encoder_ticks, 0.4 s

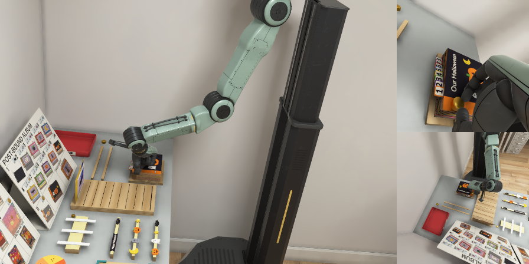R joints -18 15 62 -30 -103 131, 492 16 50, -1 -4 -100, -39 -92 4, 5, tips 20 37 129, 25 69 129, 8 54 76, -14 52 68. Torso joints 805. Base. Camera 451 1596 1071, -10 -88 -46, -99 5 12
1841,2221,2752,1710,874,3541,5,20,37,129,25,69,129,8,54,76,-14,52,68,805,0,0,2048

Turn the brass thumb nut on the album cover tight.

1841,2222,2750,1710,875,3542,0,25,52,122,26,58,124,8,54,76,-14,52,68,805,0,0,2048
